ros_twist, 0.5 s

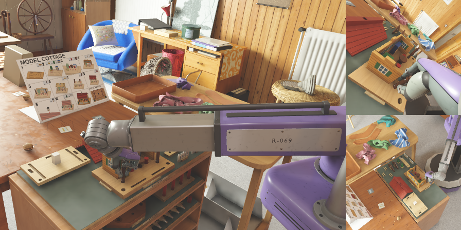R 479 461 71, 2 0 -100, 41 -91 1, 5, tips 14 37 122, 23 58 122, 6 56 122, -8 29 64, -17 31 56. Base. Camera -299 714 692, 80 -42 -43, -42 -90 10

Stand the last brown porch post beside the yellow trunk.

twist: {linear: {x: 0.001, y: 0.000, z: -0.001}, angular: {x: 0.00, y: 0.00, z: 0.00}}
gripper: {position: 0.012}
thumb: {thumb_x: -0.005, thumb_y: -0.036, thumb_z: 0.011}
index: {index_x: 0.003, index_y: 0.025, index_z: 0.006}
middle: {middle_x: 0.001, middle_y: 0.018, middle_z: 0.004}
ring: {ring_x: 0.000, ring_y: 0.001, ring_z: 0.004}
little: {little_x: 0.000, little_y: 0.000, little_z: 0.000}
cmd_vel: {linear: {x: 0.000, y: 0.000}, angular: {z: 0.000}}
